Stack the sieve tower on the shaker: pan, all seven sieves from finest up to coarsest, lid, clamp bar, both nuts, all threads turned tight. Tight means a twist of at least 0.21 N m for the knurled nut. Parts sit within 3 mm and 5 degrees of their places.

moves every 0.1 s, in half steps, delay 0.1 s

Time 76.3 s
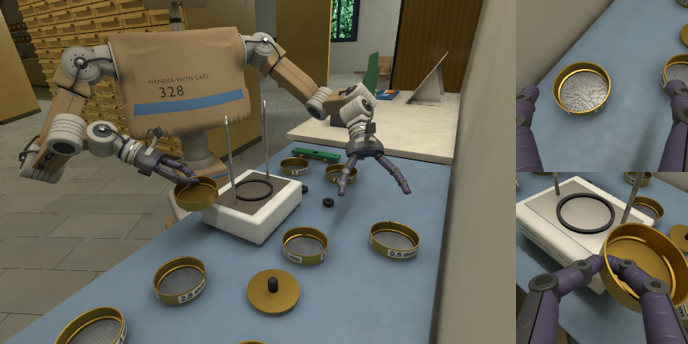C526 R454581413586551503510490401000t500494644i500506646e350572422 L563586392498557418400500502126t500575646i500426647e552560502

R555490585498476501500e558500469
R575492564498480501500e583502469
R587498531500486500500e596506481
R590502503
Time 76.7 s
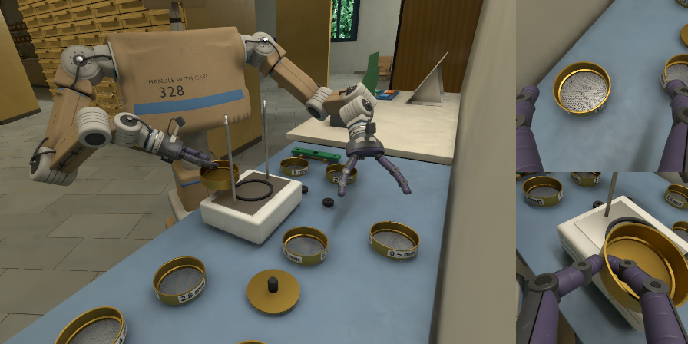C526 R468580429584551517526489404000t500494644i500506646e367573417 L563586392498557418400500502126t500575646i500426647e552560502

R574508490
R553512486497502499500
R526508489
hold
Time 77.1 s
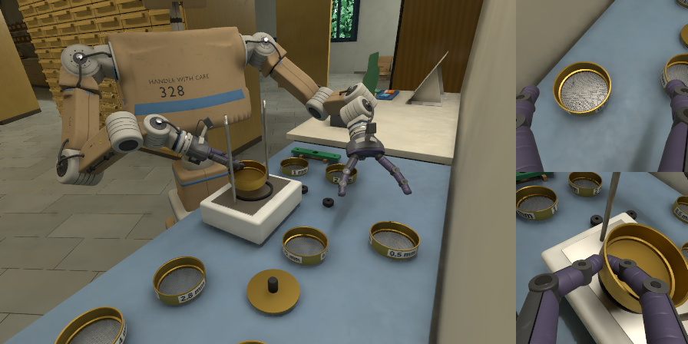C526 R483583427584551517527489404000t500494644i500506646e378574418 L563586392498557418400499502126t500575646i500426647e552560502

hold
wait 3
R498498501
R497498499
hold
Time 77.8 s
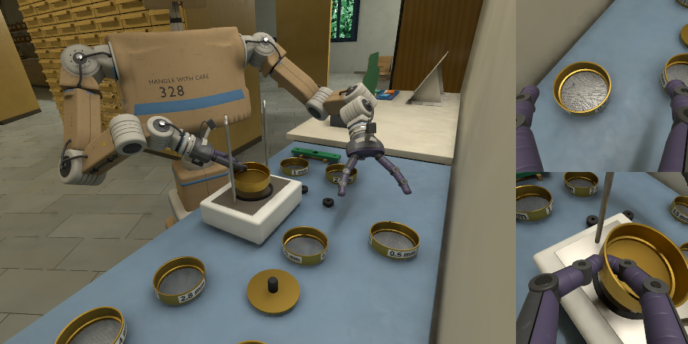C526 R484583426584551517526489404000t500494644i500506646e378574418 L563586392498557418400499502126t500575646i500426647e552560502

hold
hold
R498506505497500499500
R499514507496500500500i500459468
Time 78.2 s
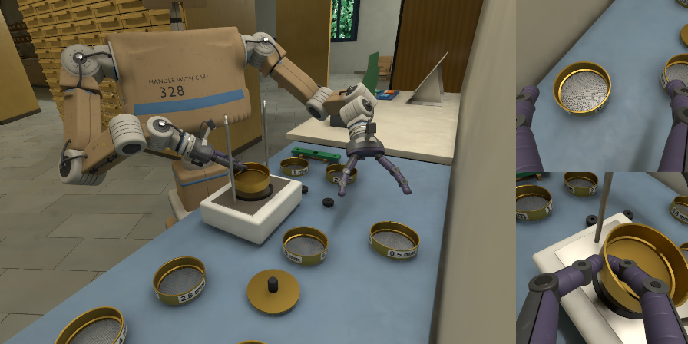C526 R484584427585551517526488404000t500494644i500506646e378574418 L563586392498557418400499502126t500575646i500426647e552560502

R498516505497500499500
R499514503
R498512501
R498508501
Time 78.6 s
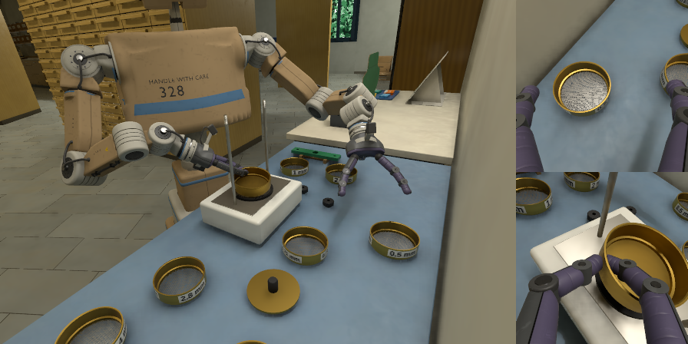C526 R484587427585551516526487404000t500494644i500506646e376576421 L563586392498557418400499502126t500575646i500426647e552560502

R499508498
R500506496
R498508496
R497510499
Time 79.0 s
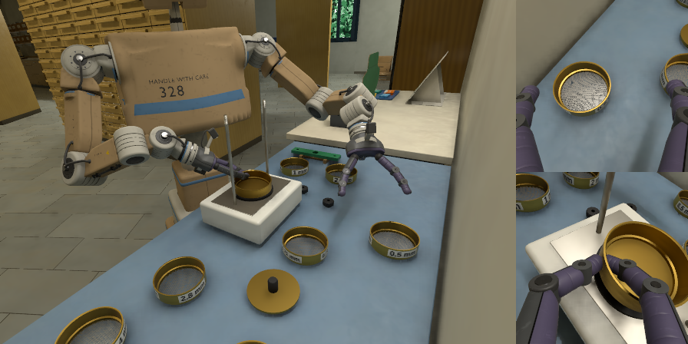C526 R484590426585551516526487404000t500494644i500506646e376577422 L563586392498557418400499502126t500575646i500426647e552560502

R496506502
R496502502
R497500503
R497498503t500518491i500467478
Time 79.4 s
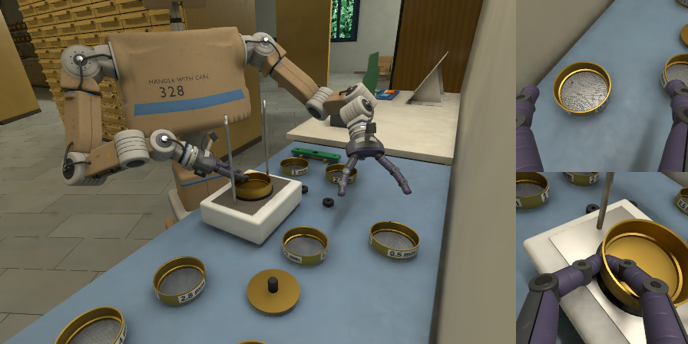C526 R484591427585551516526487404000t500494644i500506646e375577423 L563586392498557418400499502126t500575646i500426647e552560502

R497496503t500506497i500488494
Rt500499500i500501500
Rt500497500i500503500
Rt500495500i500504500
Rt500492500i500507499
Rt500494501i500507500
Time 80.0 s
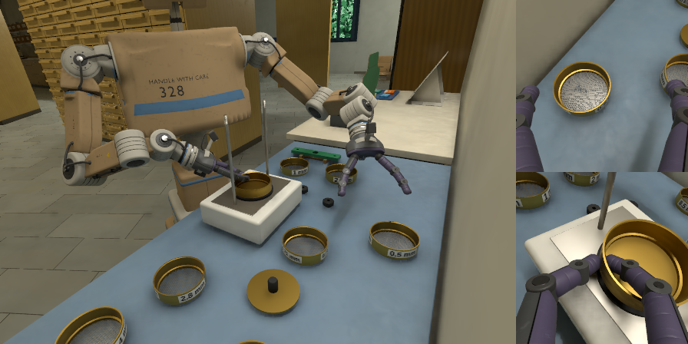C526 R484591427585551516526487404004t500489645i500510647e375577423 L563586392498557418400499502126t500575646i500426647e552560502

Rt500497501i500504500
hold
hold
R496488502t500499500i500501500 L492508482496500495500t500488500i500512500
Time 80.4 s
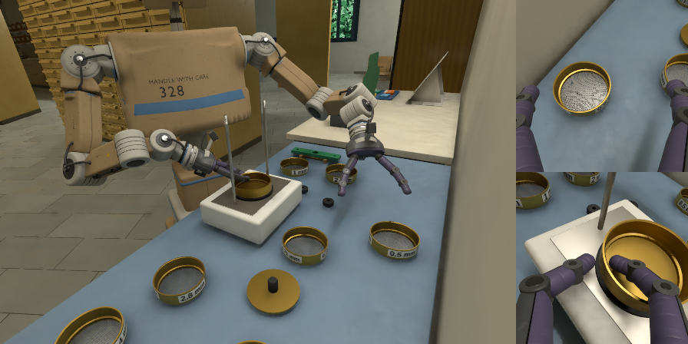C526 R484591427585551516526487404014t500485646i500515646e375577423 L563586392498557418400499502126t500575646i500426647e552560502

R496478502 L485520459492500492500
R498466501 L479528446492500490500t500489500i500511500
R495456498500498500500t500498500i500502500 L478532442493500488500t500493499i500510499
R478458490501492502500 L482532458493500490500t500494500i500511500
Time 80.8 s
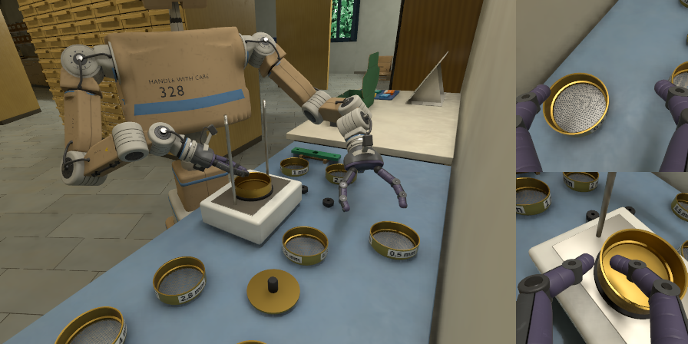C526 R484584427585551516526487404016t500484646i500516646e377575419 L559593381501553415400506503104t500561646i500440647e547562495

R459468476504484505500i500501500 L487530475t500495500i500511500
R437484464506478508500e456440432 L493516490t500494500i500512500
R419500456507472512500e436424425 L497504497499498498500t500493500i500512500
R414514451507472512500e437428442 Lt500492500i500512500
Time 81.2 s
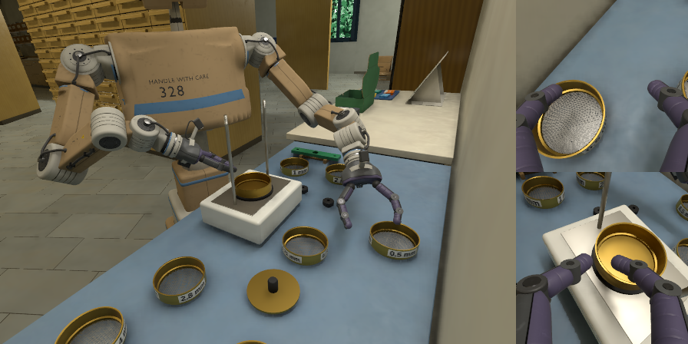C526 R471581420578555530541492409018t500482646i500517646e368563406 L558597377502552414400509502082t500553646i500454647e544563493

R419522452509474511500e443432457 Lt500492500i500512500
R434520461508482508500e455446471 Lt500492500i500512500
R449516472506492504500e469470487 Lt500492500i500512500
R473510488 Lt500492500i500512500
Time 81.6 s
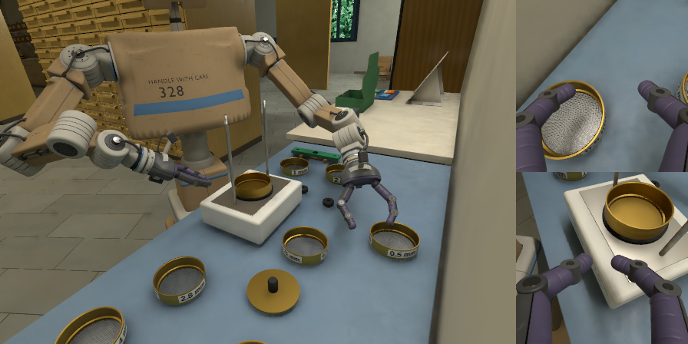C526 R457586411570557543552499415018t500482646i500517646e358552400 L558597377503552414400509502059t500543646i500468647e544564493

L499496503t500489500i500512500
R499498503 Lt500488500i500511500
Lt500488500i500505500
Lt500488500i500505500
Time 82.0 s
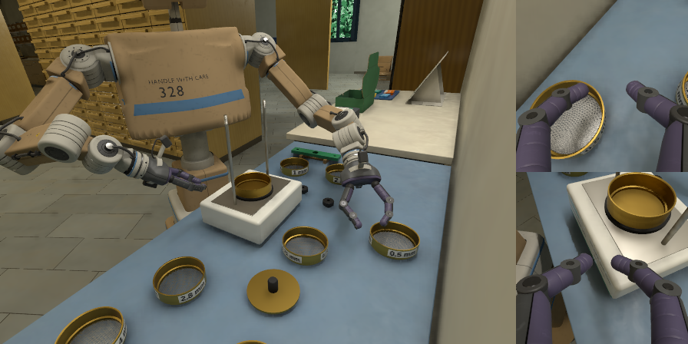C526 R456586411570557543553500415018t500482646i500517646e357552400 L558597377503552414400509502033t500529646i500480647e544564493

Lt500491500i500501500
L497494503t500493498i500513496
R501498502 Lt500497499i500502499
Lt500490497i500514495
